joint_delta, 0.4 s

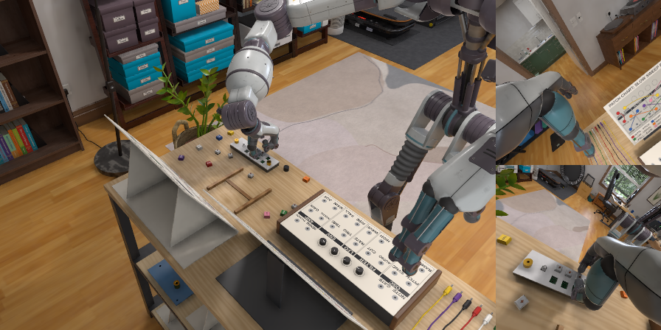R joints 81 42 -89 87 96 -103 -140, 581 -250 23, 0 0 -100, -99 -13 0, 6, tips 24 39 133, 26 76 136, 9 55 84. L joints 99 64 -60 88 73 -80 20, 771 488 483, 0 0 -100, -100 0 0, 119, tips 22 14 152, 30 -130 154, 6 -130 154. Torso joints 534. Base. Camera 1186 668 936, -38 -65 -66, -86 52 -1

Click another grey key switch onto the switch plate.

R507500507509509490513499t500500500i500500500m500499508 B500500500
